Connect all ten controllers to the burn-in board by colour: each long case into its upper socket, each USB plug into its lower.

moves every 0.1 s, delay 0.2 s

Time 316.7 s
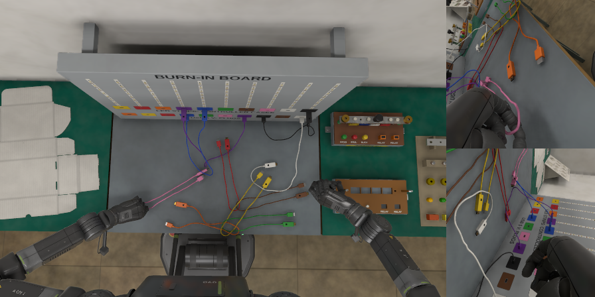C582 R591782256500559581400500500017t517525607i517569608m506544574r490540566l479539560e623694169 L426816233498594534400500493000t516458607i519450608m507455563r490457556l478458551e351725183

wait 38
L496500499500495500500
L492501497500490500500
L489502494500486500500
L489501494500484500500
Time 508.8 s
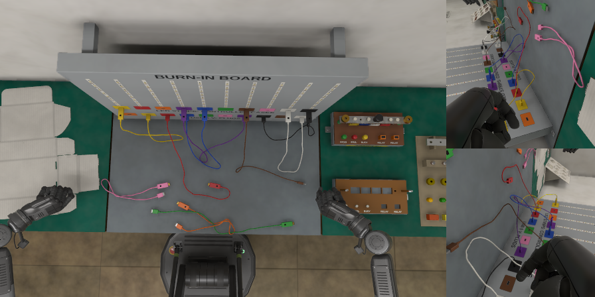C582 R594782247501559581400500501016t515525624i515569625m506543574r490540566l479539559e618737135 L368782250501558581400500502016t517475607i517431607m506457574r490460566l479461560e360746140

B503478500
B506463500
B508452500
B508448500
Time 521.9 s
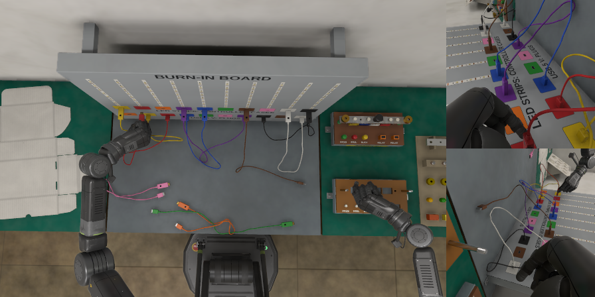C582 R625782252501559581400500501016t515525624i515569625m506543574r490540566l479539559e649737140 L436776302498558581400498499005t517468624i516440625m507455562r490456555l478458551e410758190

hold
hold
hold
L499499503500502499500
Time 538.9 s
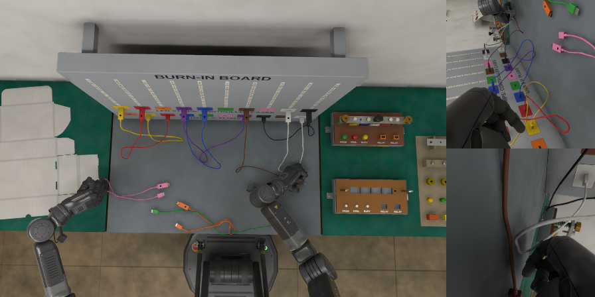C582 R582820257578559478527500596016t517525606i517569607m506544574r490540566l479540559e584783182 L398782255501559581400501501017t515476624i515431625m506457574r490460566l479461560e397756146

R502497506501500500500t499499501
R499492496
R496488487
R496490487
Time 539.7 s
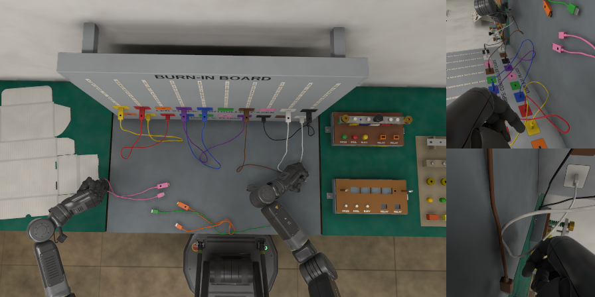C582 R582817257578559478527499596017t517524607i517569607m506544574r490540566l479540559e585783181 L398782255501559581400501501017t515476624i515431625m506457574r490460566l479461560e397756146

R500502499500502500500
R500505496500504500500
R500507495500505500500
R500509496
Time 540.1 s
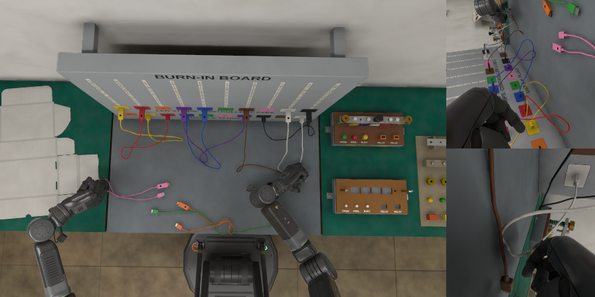C582 R582817257578559477528500596017t517524607i517569607m506544574r490540566l479540559e584783181 L398782255501559581400501501017t515476624i515431625m506457574r490460566l479461560e397756146

R500508496
R499504494
R497501491
R497500489
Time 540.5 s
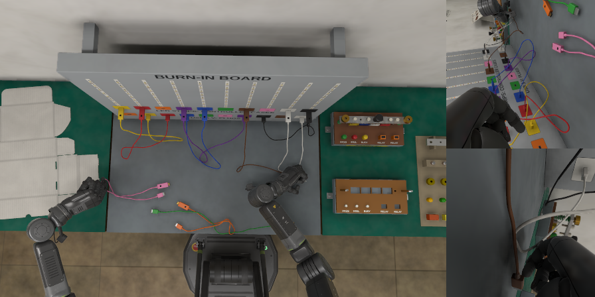C582 R582820255577558474532500595017t517524607i517569607m506544574r490540566l479540559e582783181 L398782255501559581400501501017t515476624i515431625m506457574r490460566l479461560e397756146

R497500490
R498498492t500501500
R500494500i500499501
R504490511
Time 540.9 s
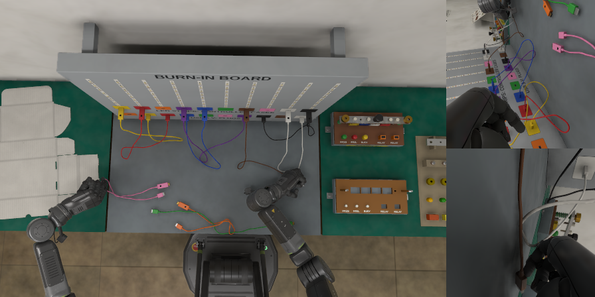C582 R580820251577559474532499595017t517524607i517570607m506544574r490540566l479540559e583784178 L398782255501559581400501501017t515476624i515431625m506457574r490460566l479461560e397756146

R505488515
R504492511
R501498503
hold
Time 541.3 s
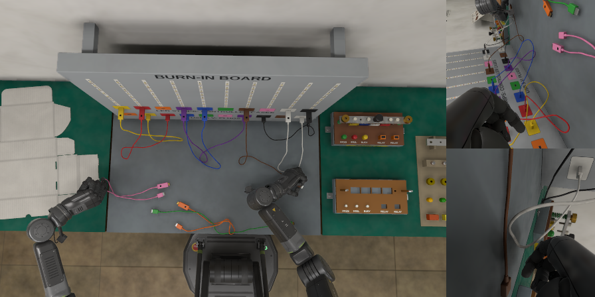C582 R581817254577559474532499595016t517525607i517569608m506544574r490540566l479540559e583784180 L398782255501559581400501501017t515476624i515431625m506457574r490460566l479461560e397756146

hold
hold
R500501499500504500500i500498500
R499503498500509500500t500501499i500498499
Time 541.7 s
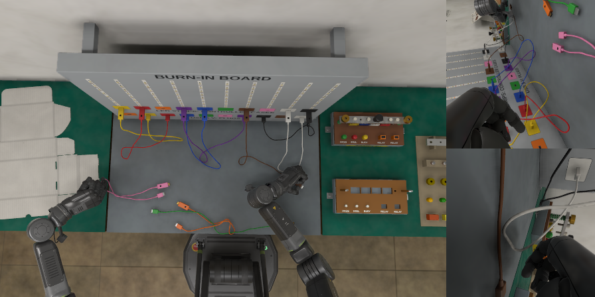C582 R581817254577559474532500595016t517525607i517569608m506544574r490540566l479540559e583783181 L398782255501559581400501501017t515476624i515431625m506457574r490460566l479461560e397756146

R498504497500514501500t501505498i501495498m500500498r500501498l500500499
R498504497500515501500t500501500i500499500m500499500r500501500l500500501
R498505498500514500500i500501500m500500501
R499505499500512500500t500499501m500500501r500500501
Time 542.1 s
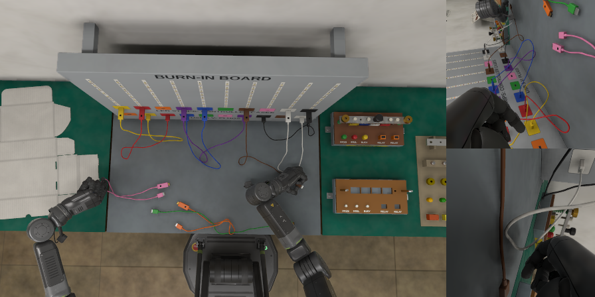C582 R580818253572559464544500590012t517528606i518565607m506544573r490540565l479540559e577783184 L398782255501559581400501501017t515476624i515431625m506457574r490460566l479461560e397756146

R500504499i500501500
R501501500500503500500
R501500500
hold
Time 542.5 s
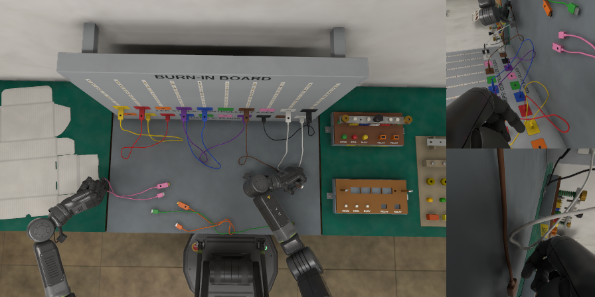C582 R579820252567559455556500583013t517527607i517567607m506544574r490541566l479539560e573782186 L398782255501559581400501501017t515476624i515431625m506457574r490460566l479461560e397756146

hold
R501505499t500505500i500495500
R501510499
R501509499i500495500
Ri501495500
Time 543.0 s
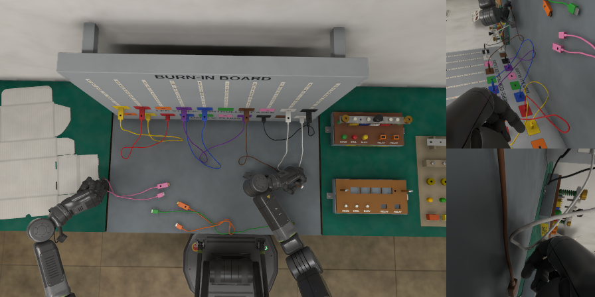C582 R579820252567559455556500583012t517528607i517566608m506544574r490541566l479539560e573782187 L398782255501559581400501501017t515476624i515431625m506457574r490460566l479461560e397756146

Rt501501500i501495500
Rt501502500i501495500
Rt501503500i501494500
Rt501501499i501497498r500500499l500500499
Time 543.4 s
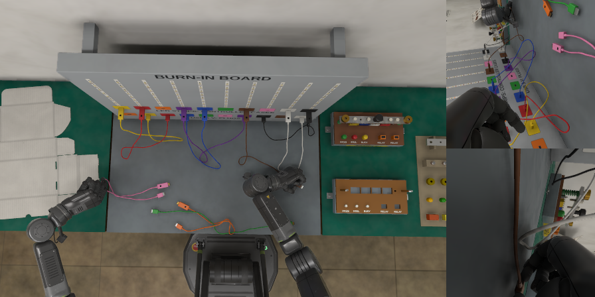C582 R579822252567559455556499583005t517532607i518562608m506543574r490541566l479539560e572782187 L398782255501559581400501501017t515476624i515431625m506457574r490460566l479461560e397756146

Rt501504498i501494497m500500498r500500497l500500498
Rt501507496i501492495m500500497l501500497
R500502499m500500497r500500497
Rm500500497r500500497l501501498
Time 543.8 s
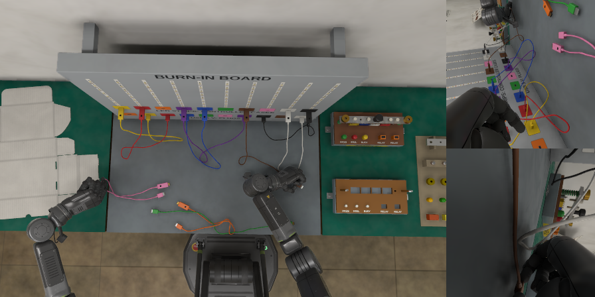C582 R579822252567559455556499583004t517533606i518560608m506543574r490541565l478540559e573782187 L398782255501559581400501501017t515476624i515431625m506457574r490460566l479461560e397756146

Rm500500497r500500497l500500498
R500498499t502511495i503488494m500500497r500500497l500500498
R500492499t503517491i504482490m500500497r500500497l500500498
R501483500t502518490i503482489m500500497l500501498
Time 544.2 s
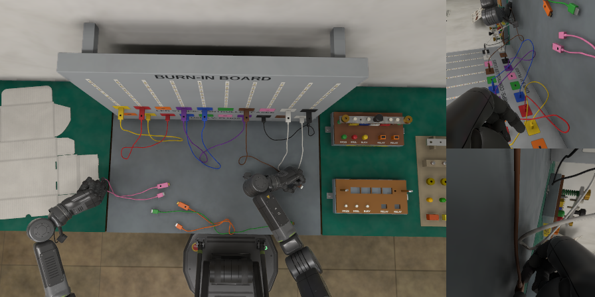C582 R579822252567559455556499583003t517533606i518560608m506544569r490540562l479540556e572782187 L398782255501559581400501501017t515476624i515431625m506457574r490460566l479461560e397756146

R501476501499499501500t502514493i502485492m500500497r500501497l500501498e508498503
R501474500499496502500t501510495i502490494m500500497l500501498
R501475500499492505500t501509496i502491495l500501498
R501476499498488507500m500501498r499501499l500501498
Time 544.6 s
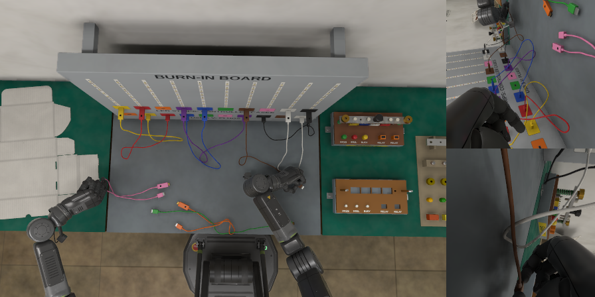C582 R579817252567559455556500583003t517533606i518560608m506544566r490541558l479541553e574782187 L398782255501559581400501501017t515476624i515431625m506457574r490460566l479461560e397756146

R501476500497485509500
R501477500496483510500
R501478500495482510500r500501499
R501479500494481510500
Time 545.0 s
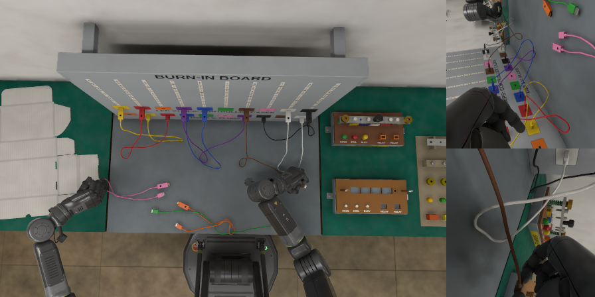C582 R579806252568565465540508591004t517533606i518560609m506545563r490542557l478542551e582782183 L398782255501559581400501501017t515476624i515431625m506457574r490460566l479461560e397756146

R501480500494481509500
R502480499494481508500
R501481499494481507500
R501482500494481507500
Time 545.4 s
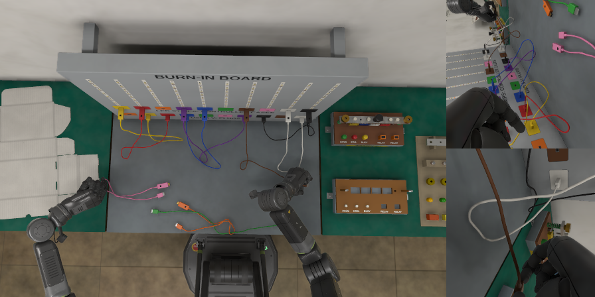C582 R579799253567571476517517597004t517533606i518560609m506545563r490543556l478542551e588782181 L398782255501559581400501501017t515476624i515431625m506457574r490460566l479461560e397756146

R501482501495481506500e518495502
R501482501495480505500
R501482501495480504500
R500482501496480503500
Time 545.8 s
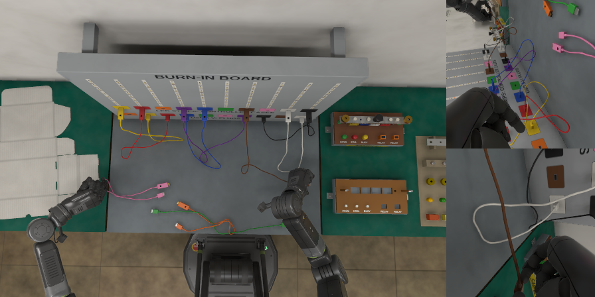C582 R579792253565575487489525596004t517533606i518560609m506545563r490543556l478542551e594781181 L398782255501559581400501501017t515476624i515431625m506457574r490460566l479461560e397756146

R500482501497479502500
R499482502498479501500
R499483504499479500500
R498483505500479500500
